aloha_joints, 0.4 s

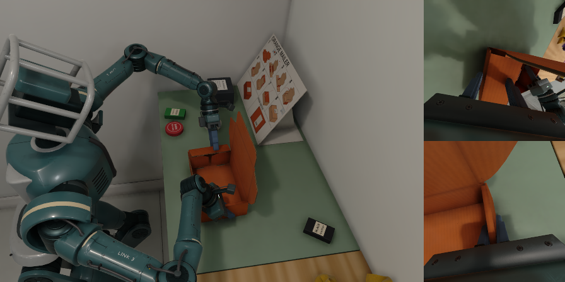R joints 85 39 -95 115 -131 78 -98, 507 -124 24, 57 -1 -82, 0 -100 1, 9. L joints 104 46 -111 90 131 -58 30, 509 132 84, 1 -59 -81, 0 -81 59, 51. Torso joints 255. Base. Camera 312 -720 991, 15 69 -71, 98 -21 1
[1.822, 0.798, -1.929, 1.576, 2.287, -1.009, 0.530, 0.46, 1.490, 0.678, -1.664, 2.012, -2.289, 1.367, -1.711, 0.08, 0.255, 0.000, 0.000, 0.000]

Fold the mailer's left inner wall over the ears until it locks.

[1.946, 0.695, -2.056, 1.717, 2.026, -0.869, 0.850, 0.40, 1.483, 0.673, -1.675, 2.014, -2.329, 1.367, -1.695, 0.06, 0.255, 0.000, 0.000, 0.000]
